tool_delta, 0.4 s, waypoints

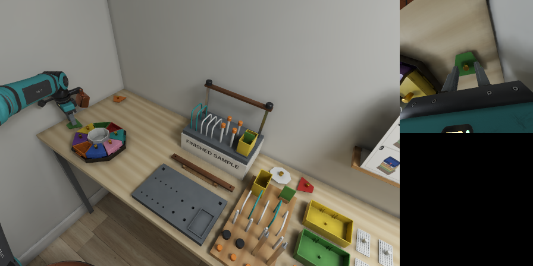R -600 731 836, 0 100 -1, -72 0 69, 36. Base. Camera 764, 5 68 73, 100 -7 0

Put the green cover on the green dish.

R500500508
